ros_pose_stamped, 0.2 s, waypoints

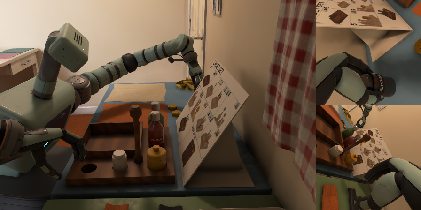R 416 -355 172, 38 14 -91, 52 79 34, 40, tips 13 13 104, 18 66 105, 4 65 105. L 667 374 113, 19 11 -98, -49 87 1, 35, tips 13 -14 104, 18 -61 105, 3 -62 105. Base. Camera 671 -783 482, -15 92 -37, 99 15 -2
right_pose: {position: {x: 0.4164, y: -0.3546, z: 0.1722}, orientation: {x: 0.299, y: 0.931, z: 0.127, w: 0.163}}
right_gripper: {position: 0.0400}
right_thumb: {thumb_x: 0.0127, thumb_y: 0.0131, thumb_z: 0.1043}
right_index: {index_x: 0.0176, index_y: 0.0658, index_z: 0.1051}
right_middle: {middle_x: 0.0036, middle_y: 0.0654, middle_z: 0.1053}
left_pose: {position: {x: 0.6667, y: 0.3741, z: 0.1127}, orientation: {x: -0.250, y: 0.962, z: 0.030, w: 0.104}}
left_gripper: {position: 0.0351}
left_thumb: {thumb_x: 0.0129, thumb_y: -0.0138, thumb_z: 0.1045}
left_index: {index_x: 0.0176, index_y: -0.0610, index_z: 0.1050}
left_middle: {middle_x: 0.0032, middle_y: -0.0619, middle_z: 0.1054}
base: {forward: 0.0000, left: 0.0000, turn_left: 0.000}

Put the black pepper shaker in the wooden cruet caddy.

right_pose: {position: {x: 0.4167, y: -0.3546, z: 0.1721}, orientation: {x: 0.299, y: 0.931, z: 0.127, w: 0.163}}
right_gripper: {position: 0.0398}
right_thumb: {thumb_x: 0.0129, thumb_y: 0.0133, thumb_z: 0.1041}
right_index: {index_x: 0.0175, index_y: 0.0659, index_z: 0.1051}
right_middle: {middle_x: 0.0036, middle_y: 0.0655, middle_z: 0.1052}
left_pose: {position: {x: 0.6328, y: 0.3475, z: 0.1132}, orientation: {x: -0.229, y: 0.968, z: 0.025, w: 0.100}}
left_gripper: {position: 0.0205}
left_thumb: {thumb_x: 0.0138, thumb_y: -0.0314, thumb_z: 0.1007}
left_index: {index_x: 0.0171, index_y: -0.0505, index_z: 0.1027}
left_middle: {middle_x: 0.0032, middle_y: -0.0567, middle_z: 0.1042}
